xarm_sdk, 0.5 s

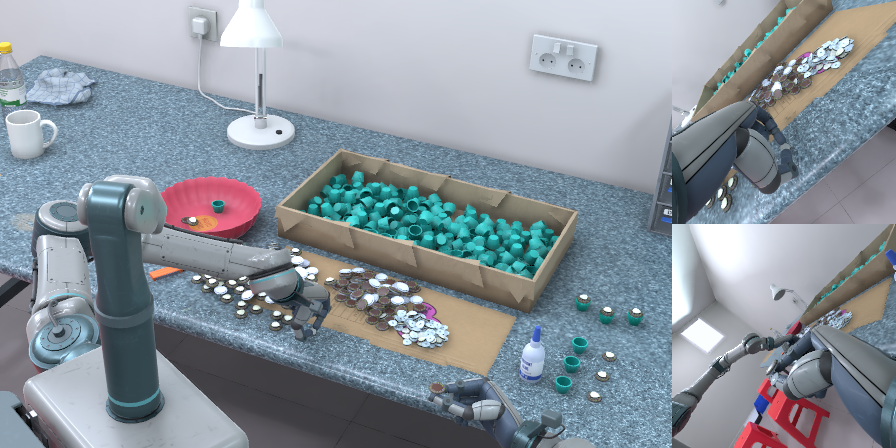R 525 -54 136, -74 67 7, 67 74 6, 0, tips 21 39 122, 21 54 121, 6 30 92, -9 26 81, -17 28 72. L 563 297 21, 0 -1 -100, -95 -30 1, 0, tips 18 -33 105, 20 -55 103, 7 -33 73, -8 -29 67, -17 -31 58. Camera -365 -839 1186, 55 64 -53, 77 -64 2
right.set_servo_cartesian([524.7, -54.1, 136.0, 37.8, -84.7, -79.9])
right.set_gripper_position(0)
right.move_thumb(20.8, 38.7, 122.3)
right.move_index(21.1, 53.6, 120.7)
right.move_middle(6.0, 30.2, 91.6)
right.move_ring(-8.7, 26.1, 80.6)
right.move_little(-17.2, 27.8, 71.7)
left.set_servo_cartesian([562.9, 297.0, 20.6, 179.7, -0.3, -72.3])
left.set_gripper_position(0)
left.move_thumb(17.8, -33.1, 105.3)
left.move_index(19.6, -55.3, 102.9)
left.move_middle(6.6, -32.9, 73.1)
left.move_ring(-7.8, -28.6, 66.7)
left.move_little(-16.5, -30.6, 58.5)

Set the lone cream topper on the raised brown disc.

right.set_servo_cartesian([524.5, -53.9, 135.7, 38.6, -84.7, -80.7])
right.move_thumb(20.6, 38.8, 122.3)
right.move_index(21.4, 54.0, 120.3)
right.move_middle(6.1, 29.7, 90.8)
right.move_ring(-8.9, 25.9, 79.9)
right.move_little(-16.3, 28.1, 72.0)
left.set_servo_cartesian([558.4, 262.2, 95.1, 177.8, 0.1, -72.4])
left.move_thumb(17.5, -35.2, 102.3)
left.move_index(19.8, -52.6, 101.4)
left.move_middle(6.6, -32.5, 73.6)
left.move_ring(-8.1, -28.5, 66.2)
left.move_little(-15.8, -30.6, 58.8)
